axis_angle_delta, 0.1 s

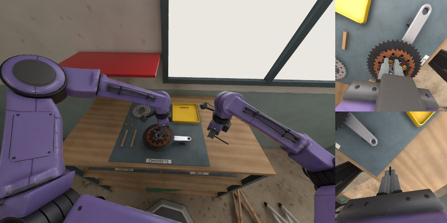R 470 -129 124, 0 0 -100, 89 -45 0, 4. L 470 121 88, 0 0 -100, -91 -42 0, 16. Base. Head 13 46. Camera 129 18 598, 68 15 -72, 22 -98 0

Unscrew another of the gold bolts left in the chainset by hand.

right position: 0.0 0.0 0.0; gripper: 0.0
left position: 0.0 0.1 0.0; rotation: 0.00 0.00 -1.00 35.5
base: 0.0 0.0 0.0
head: -0.1 0.0
